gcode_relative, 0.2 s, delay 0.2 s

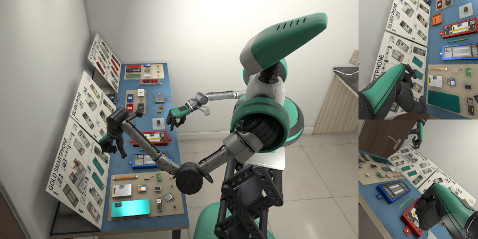R 416 -103 956, 33 29 -90, 65 62 44, 0, tips 21 44 80, 18 48 125, 6 44 74, -10 40 66, -22 39 59. L 528 275 1093, -23 20 -95, -82 48 30, 33, tips 16 -13 114, 16 -79 111, 6 -44 74, -10 -40 66, -21 -39 60. Base. Camera 88 1031 1941, 19 -76 -62, -97 -26 2

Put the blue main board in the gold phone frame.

T1 G91 G1 X0.2 Y0.1 Z0.8 A-0.1 B-0.1 C-0.2 S0.0
T2 G91 G1 X-5.8 Y22.8 Z-5.4 A1.6 B3.1 C-6.2 S31.8
T2 M100 (thumb) 1.0 -2.7 -4.2
T2 M100 (index) -0.2 0.5 0.5
T2 M100 (middle) -1.0 0.0 0.6
T2 M100 (ring) 1.0 0.0 0.3
T2 M100 (little) -0.2 -0.1 1.5
